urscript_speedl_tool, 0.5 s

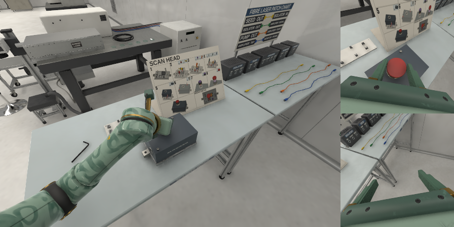R 590 345 248, 31 65 70, 92 0 -40, 110. L -28 390 365, 24 68 70, 95 0 -32, 51. Base. Camera 532, 0 69 72, 100 0 0

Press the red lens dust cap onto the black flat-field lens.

speedl(in_tool([0.000, 0.000, 0.000, 0.00, 0.00, 0.00]), a=5) # right
rq_move(1) # right
speedl(in_tool([-0.009, 0.002, 0.013, 0.00, 0.00, 0.00]), a=5) # left
rq_move(160) # left
set_base([0.000, 0.000, 0.000])
